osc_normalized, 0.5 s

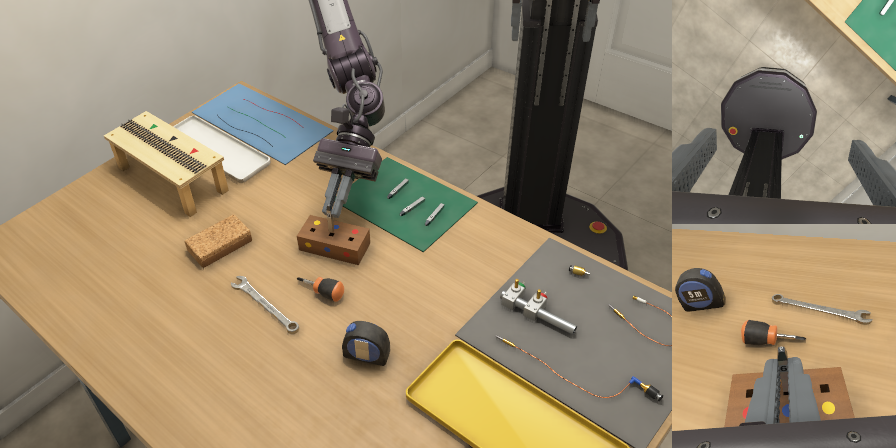R 570 -425 890, 84 -21 -50, -23 -97 1, 7. L 302 -60 1090, 0 0 -100, 0 -100 0, 110. Camera 1491 -193 1755, -70 -17 -69, -16 98 -8

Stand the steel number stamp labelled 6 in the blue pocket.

[0.005, -0.003, -0.023, 0.014, 0.008, 0.000, 1.00, 0.000, 0.000, 0.000, 0.000, 0.000, 0.000, -1.00]
